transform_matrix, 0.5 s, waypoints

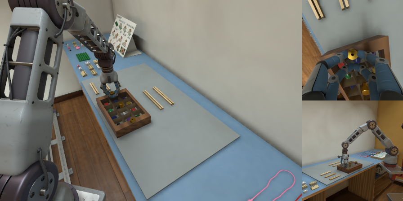R 895 40 838, -1 0 -100, 45 -89 -1, 18, tips 19 -17 145, 18 17 146, -18 7 146, -18 -3 146. Base. Camera 204 -323 1402, 76 15 -63, 19 -98 0
matrix: 0.893 0.450 -0.011 0.895 0.450 -0.893 0.001 0.040 -0.010 -0.005 -1.000 0.838; gripper: 0.018; thumb: 0.019 -0.017 0.145; index: 0.018 0.017 0.146; middle: -0.018 0.007 0.146; ring: -0.018 -0.003 0.146
base: 0.000 0.000 0.000

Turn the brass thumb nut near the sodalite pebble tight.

matrix: 0.963 0.270 -0.010 0.893 0.270 -0.963 0.001 0.044 -0.009 -0.003 -1.000 0.839; gripper: 0.004; thumb: 0.019 0.009 0.131; index: 0.018 -0.021 0.123; middle: -0.018 -0.031 0.119; ring: -0.018 0.034 0.118
